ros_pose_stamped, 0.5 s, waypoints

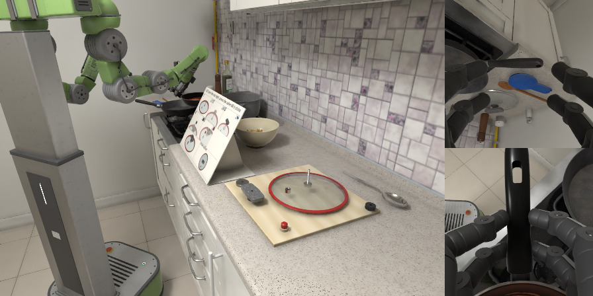R 554 -150 1103, -3 63 -77, 100 7 1, 14, tips 18 -15 144, 18 15 145, -18 17 146, -18 -16 146. L 551 199 1134, 48 0 -88, 0 100 0, 60, tips 18 38 146, 18 -37 146, -18 -37 146, -18 38 146. Base. Camera -736 -1059 1429, 82 41 -39, 43 -90 -3
right_pose: {position: {x: 0.5539, y: -0.1498, z: 1.1029}, orientation: {x: -0.643, y: -0.688, z: -0.232, w: 0.242}}
right_gripper: {position: 0.0142}
right_thumb: {thumb_x: 0.0184, thumb_y: -0.0149, thumb_z: 0.1445}
right_index: {index_x: 0.0184, index_y: 0.0153, index_z: 0.1454}
right_middle: {middle_x: -0.0184, middle_y: 0.0167, middle_z: 0.1461}
right_ring: {ring_x: -0.0184, ring_y: -0.0161, ring_z: 0.1459}
left_pose: {position: {x: 0.5513, y: 0.1987, z: 1.1340}, orientation: {x: 0.000, y: 0.969, z: -0.001, w: 0.249}}
left_gripper: {position: 0.0596}
left_thumb: {thumb_x: 0.0184, thumb_y: 0.0381, thumb_z: 0.1464}
left_index: {index_x: 0.0184, index_y: -0.0375, index_z: 0.1463}
left_middle: {middle_x: -0.0184, middle_y: -0.0375, middle_z: 0.1463}
left_ring: {ring_x: -0.0184, ring_y: 0.0380, ring_z: 0.1462}
base: {forward: 0.0000, left: 0.0000, turn_left: 0.000}

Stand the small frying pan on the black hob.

right_pose: {position: {x: 0.5384, y: -0.1075, z: 1.0357}, orientation: {x: -0.519, y: -0.789, z: -0.179, w: 0.277}}
right_gripper: {position: 0.0000}
right_thumb: {thumb_x: 0.0184, thumb_y: 0.0231, thumb_z: 0.1194}
right_index: {index_x: 0.0184, index_y: -0.0385, index_z: 0.0980}
right_middle: {middle_x: -0.0184, middle_y: -0.0382, middle_z: 0.0961}
right_ring: {ring_x: -0.0184, ring_y: 0.0379, ring_z: 0.0988}
left_pose: {position: {x: 0.5518, y: 0.1991, z: 1.1338}, orientation: {x: 0.000, y: 0.969, z: -0.001, w: 0.249}}
left_gripper: {position: 0.0602}
left_thumb: {thumb_x: 0.0184, thumb_y: 0.0380, thumb_z: 0.1464}
left_index: {index_x: 0.0184, index_y: -0.0375, index_z: 0.1462}
left_middle: {middle_x: -0.0184, middle_y: -0.0375, middle_z: 0.1462}
left_ring: {ring_x: -0.0184, ring_y: 0.0383, ring_z: 0.1462}
base: {forward: 0.0000, left: -0.0001, turn_left: 0.000}
